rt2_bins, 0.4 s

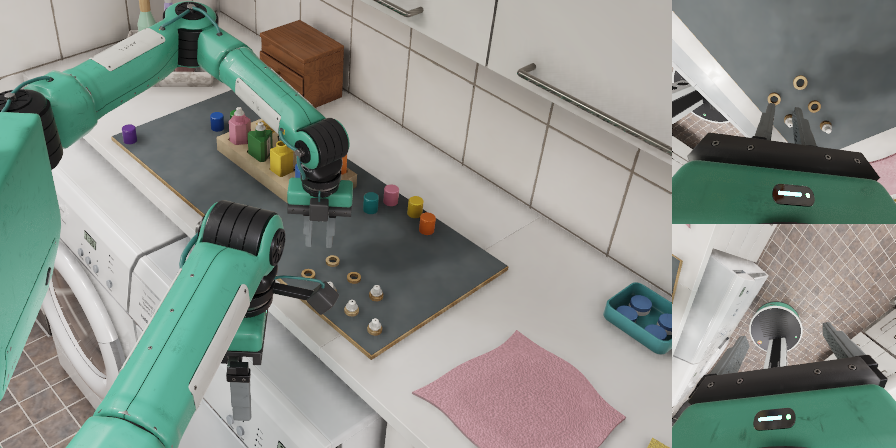R 471 -172 305, 0 0 -100, 0 -100 0, 110. L 539 331 93, 0 1 -100, 100 -1 0, 26. Base. Camera 572 -866 1101, 0 78 -63, 100 3 3

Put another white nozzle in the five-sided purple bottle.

0 128 128 128 128 128 128 0 143 90 108 128 128 128 194 128 128 128
